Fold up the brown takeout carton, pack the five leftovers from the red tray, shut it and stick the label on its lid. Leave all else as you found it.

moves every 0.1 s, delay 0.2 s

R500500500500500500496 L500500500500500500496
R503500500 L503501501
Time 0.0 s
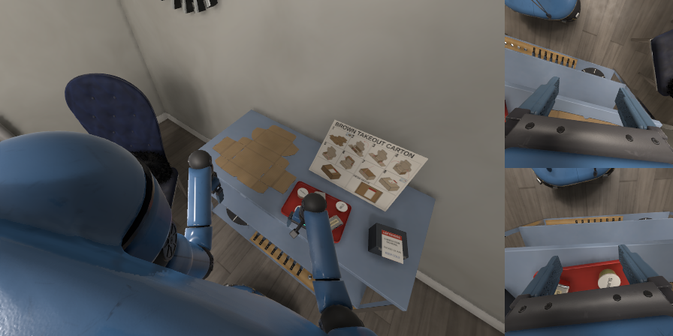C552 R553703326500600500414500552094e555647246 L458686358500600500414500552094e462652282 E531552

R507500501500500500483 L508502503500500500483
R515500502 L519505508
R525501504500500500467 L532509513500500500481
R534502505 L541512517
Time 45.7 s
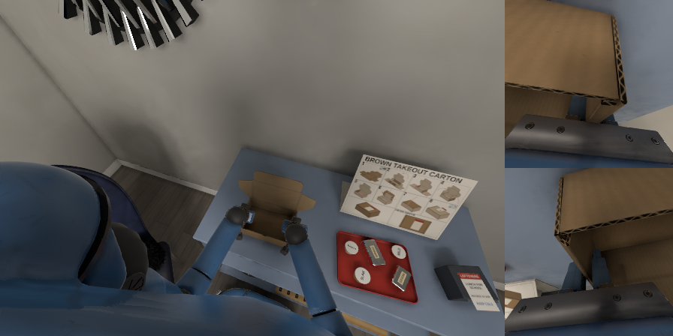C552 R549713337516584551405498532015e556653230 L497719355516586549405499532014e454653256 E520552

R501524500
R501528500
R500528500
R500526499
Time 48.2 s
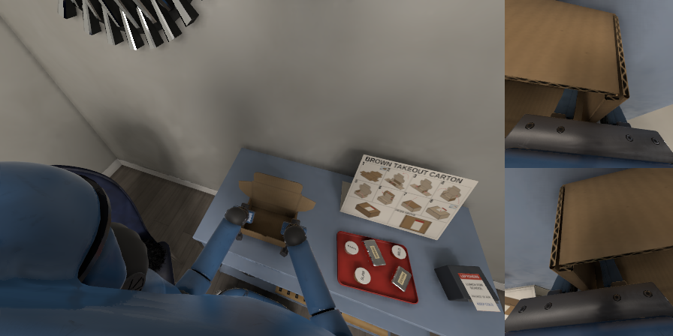C552 R548715336516585550405500532036e556653229 L497715354517585549405500533037e453652253 E520552

R509462489494498501500 L485458495497500499500
R522474486490497503526 L474465497496501499532
R533488484486496504500 L464475498495502498500
R541498483485495504509 L458483500495502497522
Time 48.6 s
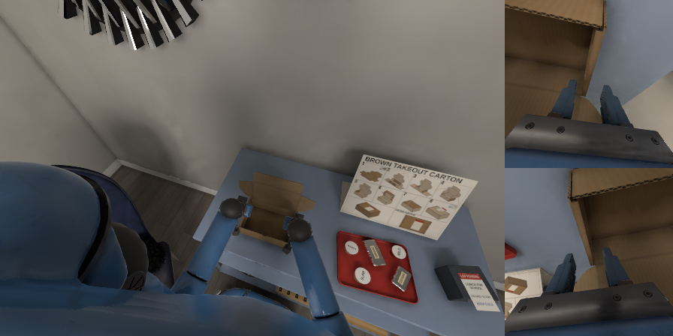C552 R551698332514588545405500530057e557653228 L492696352518587546406502533056e452652250 E520552

R545503483487494503500 L455485501495502496500
R546504483490493502500 L456486500495503497512
R547506484494493501500 L462488500496502498500
R548508485497493500500 L472491500497501498500
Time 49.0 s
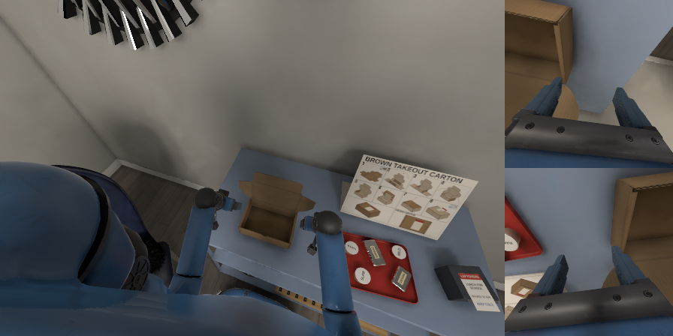C552 R568697325506596528402500522073e558652230 L473688351524589539407509536092e456652250 E520552

R548509486499493500500 L485496500
R548509488500493500500 L495499500
R548509488500493499500
R548509487500493499500
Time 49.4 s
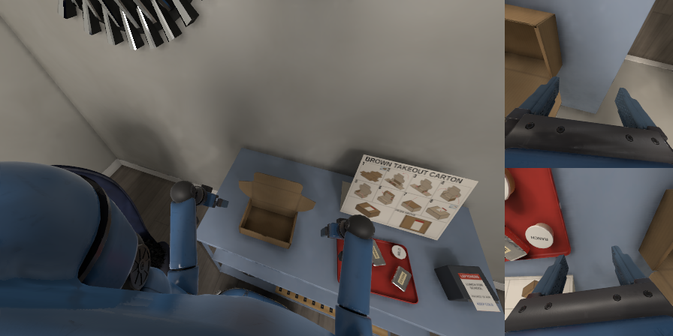C552 R590700318502597524401499511073e561652230 L464685351527590535408513537094e457652253 E520552

R548509487500493499500
R547509488500493499500
R546508488500493499500
R543508488500494499500
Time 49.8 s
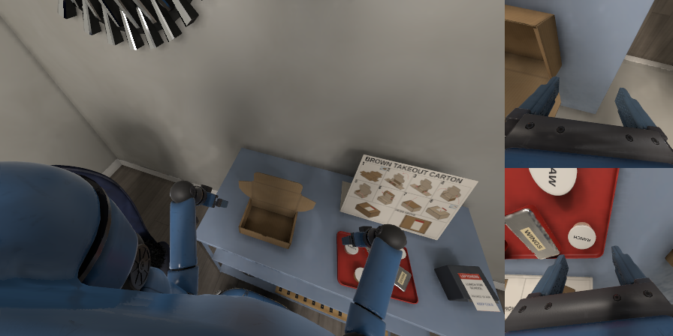C552 R611704313499597525400499499073e566652234 L463685351527590535408513537094e457652253 E520552

R534506491499495499500
R523504494499496500500 L500500500
R512502497
hold
